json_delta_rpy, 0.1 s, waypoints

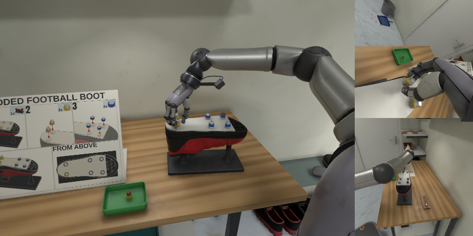R 525 -111 184, 0 0 -100, 13 99 0, 22, tips 13 22 104, 20 56 105, 5 57 105, -8 34 55. Base. Camera 101 304 510, 64 -61 -47, -70 -72 0

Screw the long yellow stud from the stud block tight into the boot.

{"arm": {"position": {"x": -0.1, "y": 1.6, "z": -0.2}, "rotation": {"roll": 0.2, "pitch": 0.0, "yaw": 37.2}, "thumb": {"thumb_x": 0.1, "thumb_y": -0.1, "thumb_z": 0.0}, "index": {"index_x": 0.0, "index_y": -0.1, "index_z": 0.0}, "middle": {"middle_x": 0.0, "middle_y": -0.1, "middle_z": 0.0}, "ring": {"ring_x": 0.0, "ring_y": -0.1, "ring_z": -0.8}}}
